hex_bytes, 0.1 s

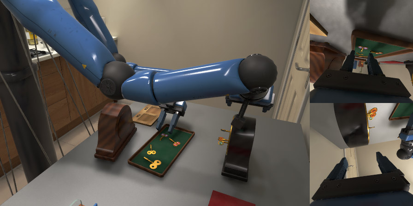R 271 287 590, 30 64 71, -92 0 39, 86. L 39 456 721, -36 63 -69, 89 0 -46, 39. Base. Camera 493, 0 44 90, 100 0 0

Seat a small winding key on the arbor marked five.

80080080080080080014F8117FE81880080080095D800800800
